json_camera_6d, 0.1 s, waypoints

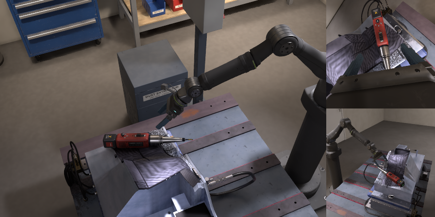R -15 46 1678, -65 61 46, 5 -56 82, 110. Camera 1835, -4 -66 -75
{"arm": {"position": [-0.015, 0.046, 1.678], "rotation": [-0.760, -0.558, -0.332, 0.053, -0.563, 0.825], "gripper": 0.110}}

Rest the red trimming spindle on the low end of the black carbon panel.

{"done": true}
